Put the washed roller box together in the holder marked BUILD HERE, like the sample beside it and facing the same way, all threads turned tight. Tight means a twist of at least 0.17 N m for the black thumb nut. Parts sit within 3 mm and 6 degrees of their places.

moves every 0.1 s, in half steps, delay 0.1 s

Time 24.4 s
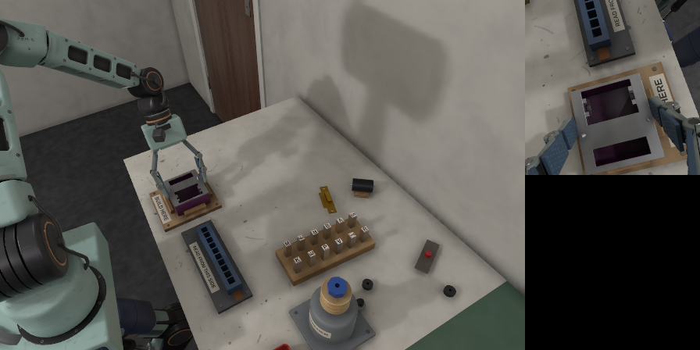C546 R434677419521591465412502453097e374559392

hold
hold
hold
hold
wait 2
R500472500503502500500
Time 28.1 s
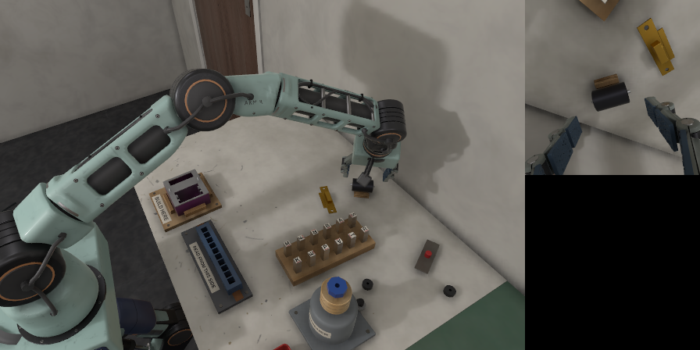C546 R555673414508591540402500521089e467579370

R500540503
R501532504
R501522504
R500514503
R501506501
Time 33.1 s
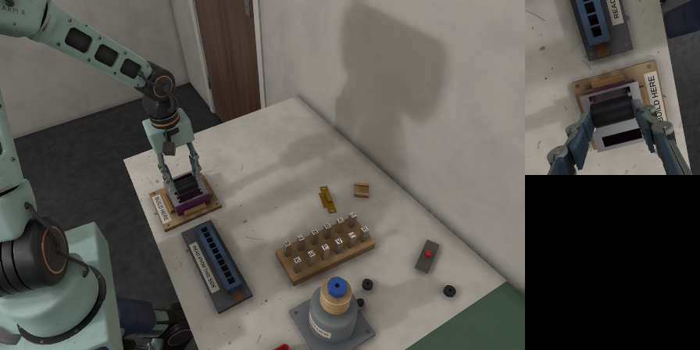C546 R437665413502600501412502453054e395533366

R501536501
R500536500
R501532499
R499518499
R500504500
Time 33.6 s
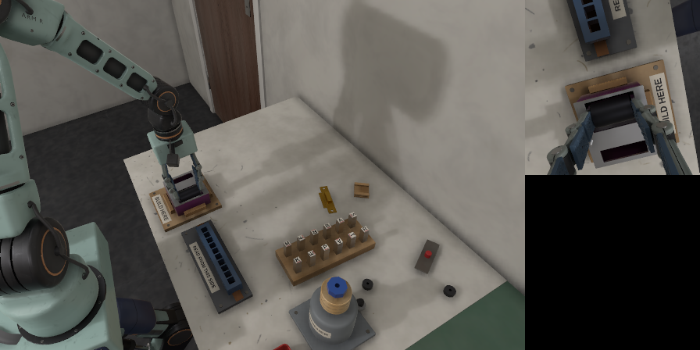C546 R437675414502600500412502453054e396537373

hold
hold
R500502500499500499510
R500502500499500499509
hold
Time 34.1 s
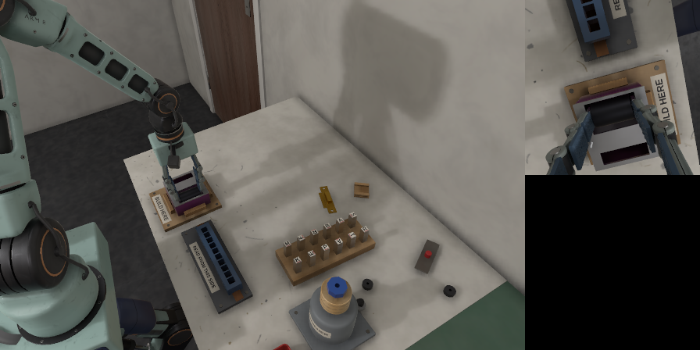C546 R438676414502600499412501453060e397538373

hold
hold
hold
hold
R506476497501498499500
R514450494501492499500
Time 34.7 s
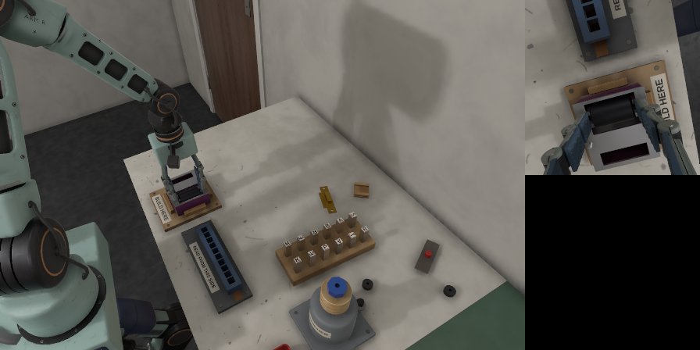C546 R437676414502600499412502453063e396538373

R535432487503482497500
R558432479503474494481
R579454472501472493500
R592478468500472492500
R599494466500470492500
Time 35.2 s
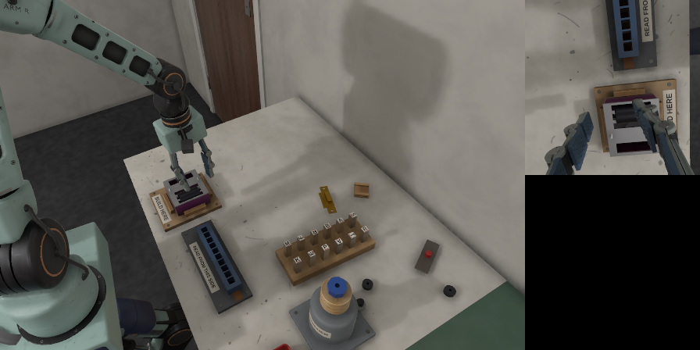C546 R449661409506600502421506439052e400531361

R601498465501470490500
R601500465501472490500
R599502466500472492500
R601500465500472492500
R601500465501472490500
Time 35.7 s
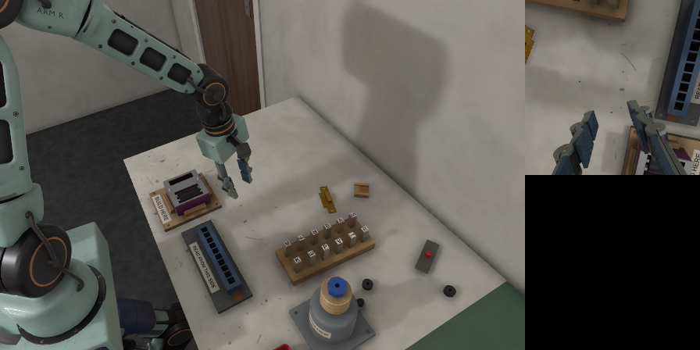C546 R477660399512599505442511420045e412532361

R601500465500472489500
R601500465499472490500
R601500465499472490500
R601500465500472489500
R598500465499472487500
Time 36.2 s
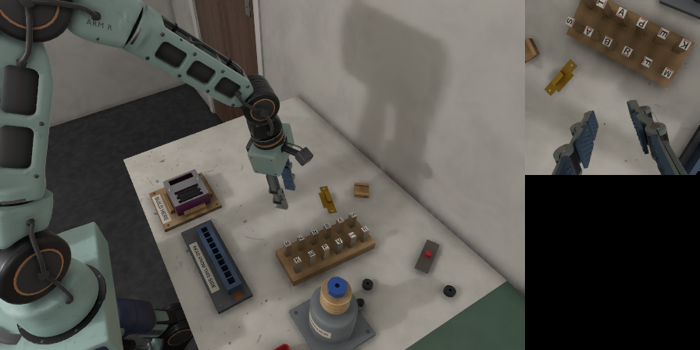C546 R504660389518598508466514407045e427536360

R601502465497472489500e557524492
R601508465497472489500e561528490
R599512466497472489500e562530483
R599512464496472487500
R599516464496472487500
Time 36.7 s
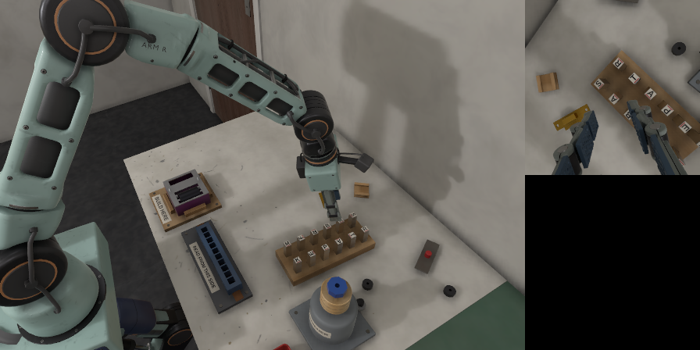C546 R531661380525596511493513401045e443543357

R598520465496472487500
R596524466496472487500
R596528466496472487500
R596532466497474486500
R596534466496474484500
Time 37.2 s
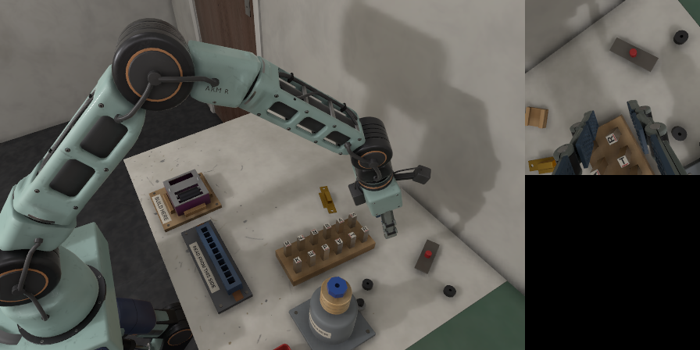C546 R558667370531594514520508402045e462555349

R591534469494474486500
R574530475494478489500
R552524482497486492500
R527512493500492494500
R510504499500498497500
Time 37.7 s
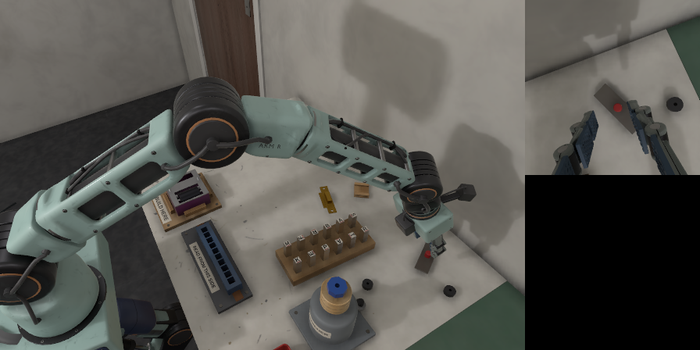C546 R579676362536592517540501409045e475571341

hold
hold
R501518501499500499484
R506534503497498500500
R507542504
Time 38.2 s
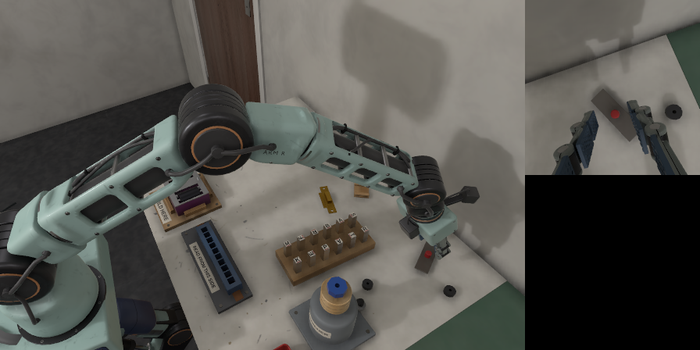C546 R580678362537591517541500409041e476573341

R508534503500500500500
R506524503
R504514501
R501506501
hold
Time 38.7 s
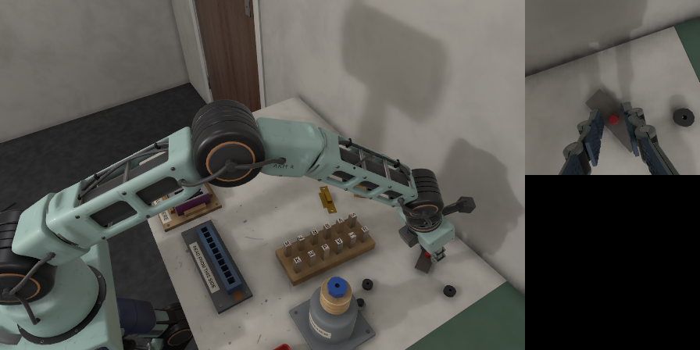C546 R582686363537591517542500409029e479579342

R500500500500500500472
hold
hold
hold
hold
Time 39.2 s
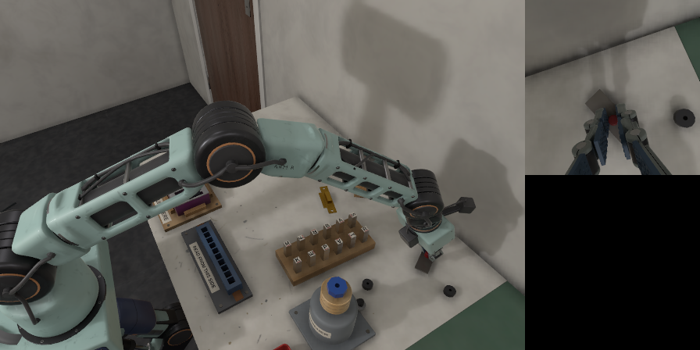C546 R582686363537591517542500409013e479579342

hold
hold
hold
R496474501
R489446503500502500500
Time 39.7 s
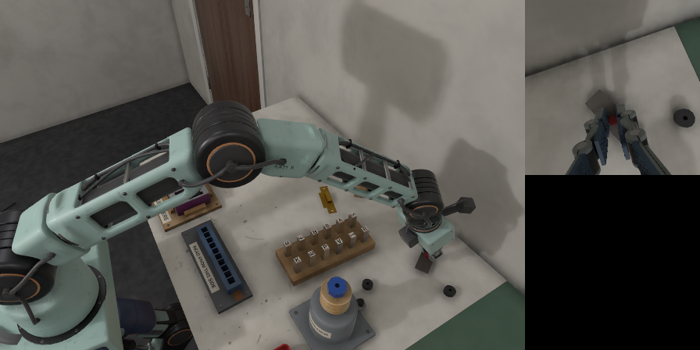C546 R582686362537591517542500409013e479579342

R479418507500506500500
R467410513499508501500
R453412518500508503500
R435428525500510503500
R418454531500510503500
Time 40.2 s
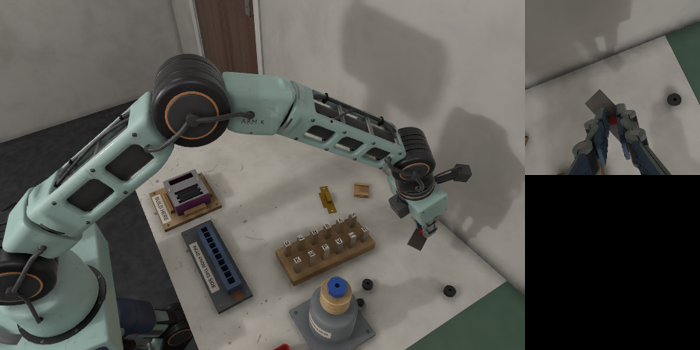C546 R575666365538591515537500407013e470563344

R408478535499508501500
R404494536499508501500e431448535
R399498538500508503500
R401500536500508503500
R402502535500508503500
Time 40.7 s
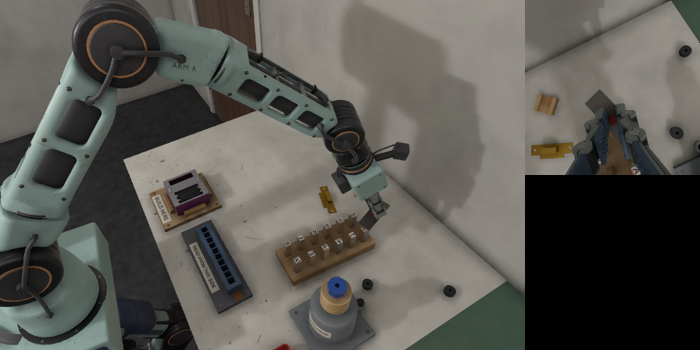C546 R550659375539591512529500404013e451546352

R402502538499508501500
R402502538499508501500
R399502538499510501500
R399500538500510503500
R399500538500508503500
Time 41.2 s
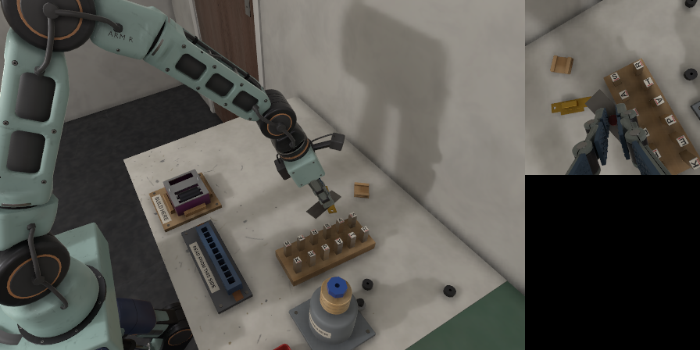C546 R521659386539592509521501402013e432538359

R401502536499508501500
R402502538499508501500
R402502538499508501500
R399504538499508501500
R402506538499508501500e421500522
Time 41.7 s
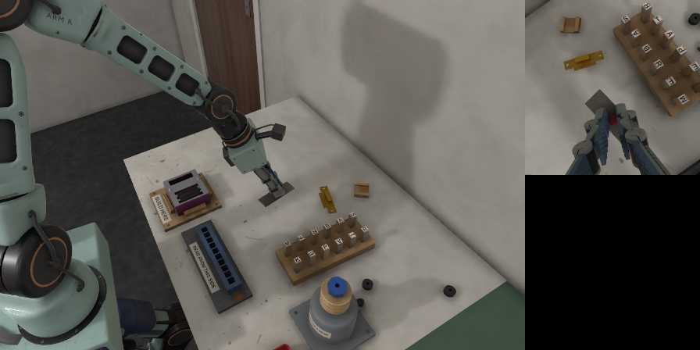C546 R494659396539592506513501401013e411534364

R399506538499508501500
R399508538500508500500
R402508538500508500500
R399510538499508501500
R402512538499508501500
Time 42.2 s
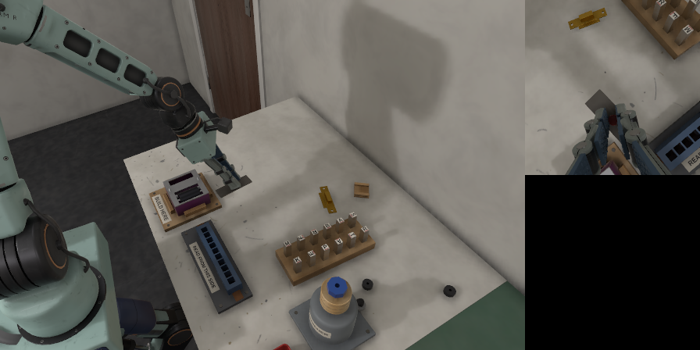C546 R467661407540592503505501400013e390535368

R404512536500508500500
R402512538500508500500
R408514535501508501500
R425512529501506501500
R445508521500504500500
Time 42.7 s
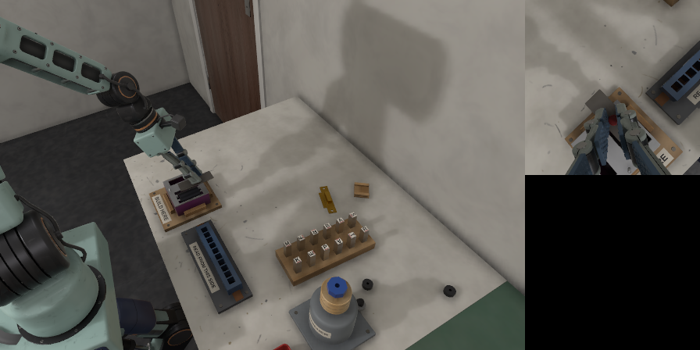C546 R441665417540592500498501400013e370540369

R470504510499502501500
R492502503
hold
hold
R487502518501500499500
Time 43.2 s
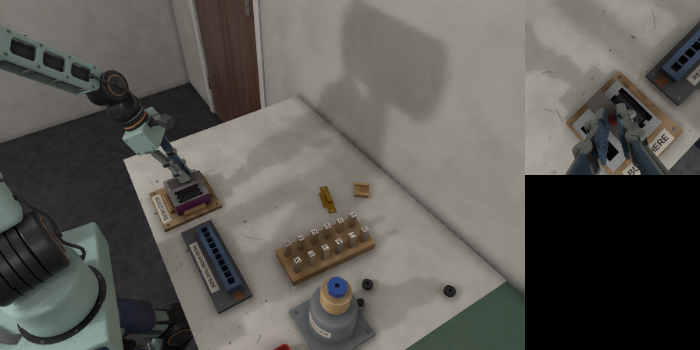C546 R436665419540592499496501400013e365542369

R476504535503500497500e491510508
R474506539
R480508534503500500500
R487510521503500500500
R493512510
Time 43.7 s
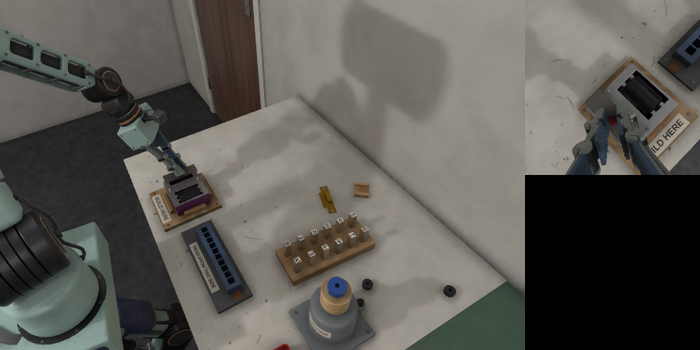C546 R430667427541591500496502400013e363545372

R497512503
R500512500
R500512500
R500514500
R500514500
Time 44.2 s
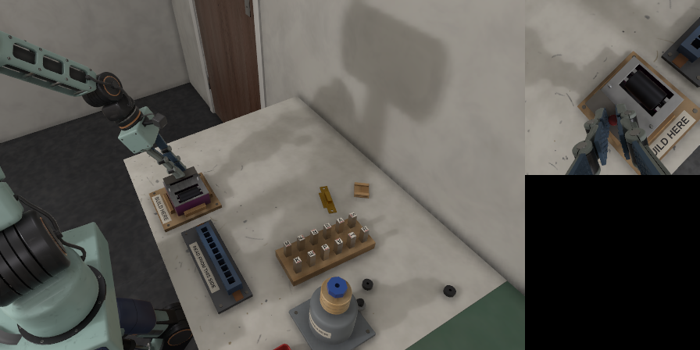C546 R430671428541591501496503400013e362547374

R500514500
R500510500
hold
hold
R500500500500500500511
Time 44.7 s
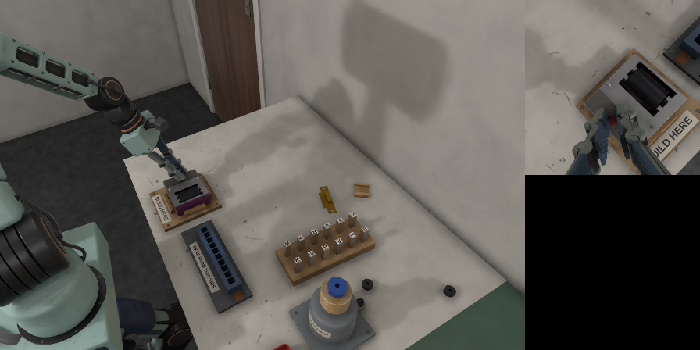C546 R430673428541591501496503400013e362549376

hold
hold
hold
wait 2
R511482497500498500540
R527466496
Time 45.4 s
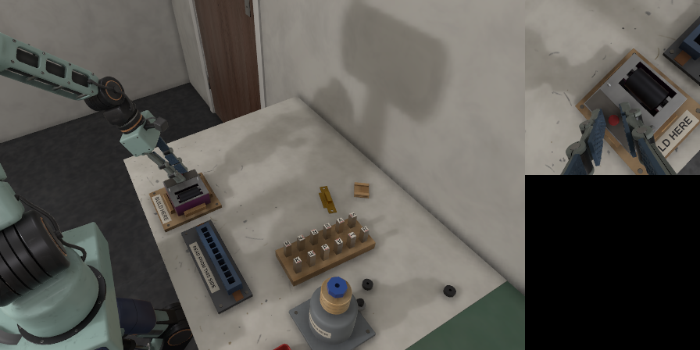C546 R430673428541591501496503400024e362549376

R558474490500498500500
R589492488500496500500
R603500485500494500500
R605500483500494500500
R603500485500496500500
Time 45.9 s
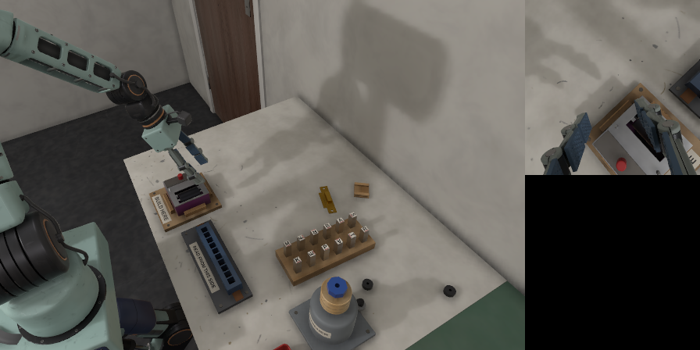C546 R448668425541591502500502400064e374544377

R605500486500496500500
R603498485500494500500
R605498483499494499500
R606500485499494499500
R605502486500494500500
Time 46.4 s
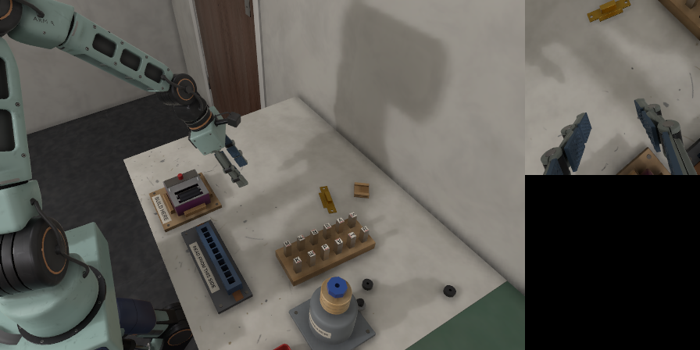C546 R476668421541591503504501400064e395544381

R603506485
R605510483501496499500
R600516485501494499500
R603520485501494499500
R600524485500494500500
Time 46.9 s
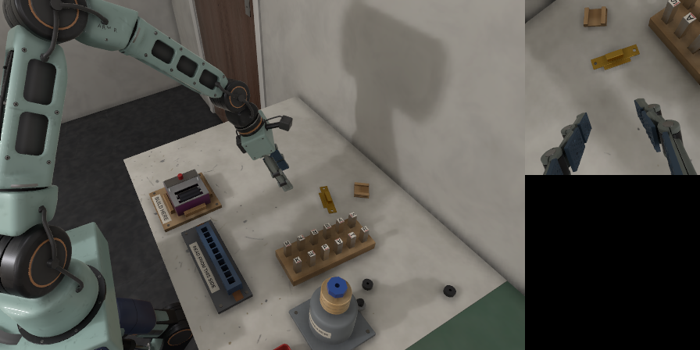C546 R505671416540591504509501400064e419548382

R593526486500494500500
R576526489
R554520492501498499500
R527510496
hold
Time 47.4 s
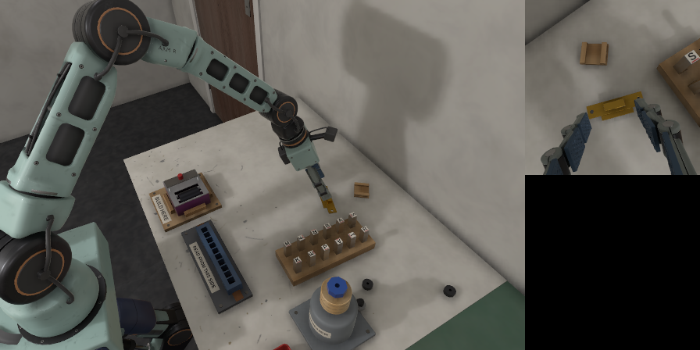C546 R526677413540592505513500401064e438556381

hold
hold
R507516501499498499484
R513532501
R514538500
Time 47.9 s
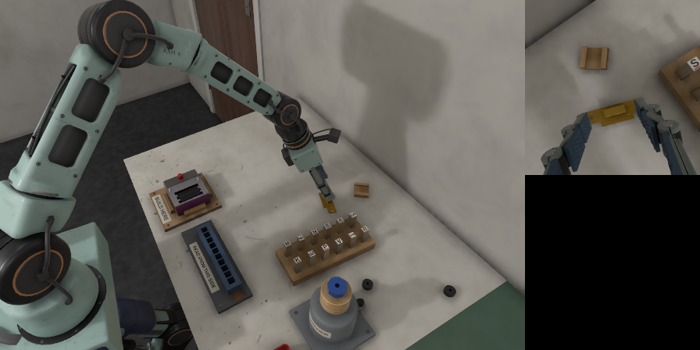C546 R528678412540591506513500401063e439557381

R511530500
R507522501
R504514501
hold
R500502500
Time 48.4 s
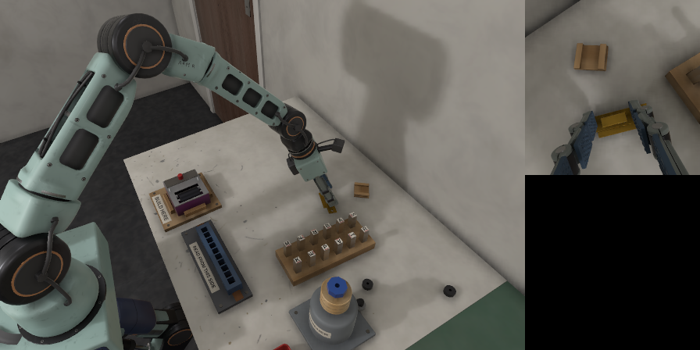C546 R531687413540591505514499401048e443563383

R500502500500498500460
R500500500500498500460
R499500499500500500460
R499500499500500500464
R500500500
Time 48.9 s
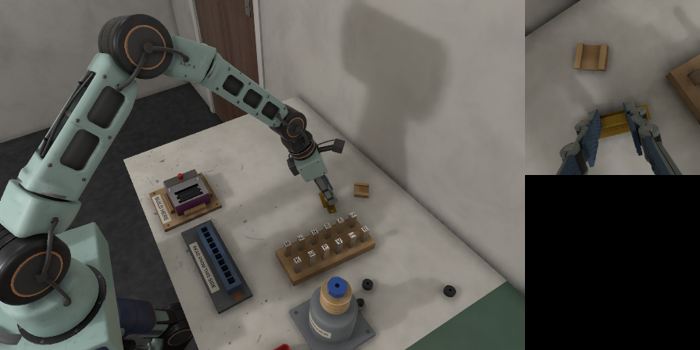C546 R531687413540591506515500401034e443563383

hold
hold
hold
R490482501499496501500
R480464503497488503500
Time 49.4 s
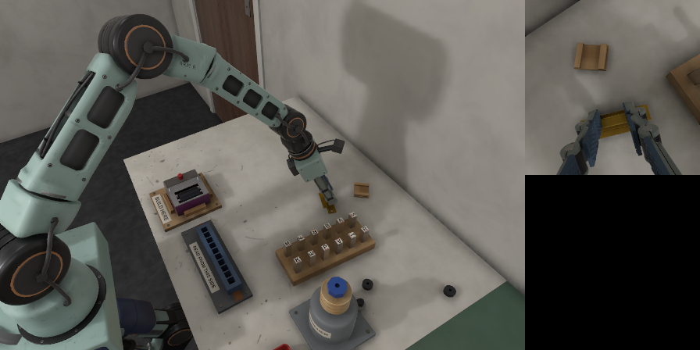C546 R531687413540591506515500401033e443563383

R466450503496476504500
R456450504493468507500
R449450505493466510500
R449452505493466510500
R448454504494464508500
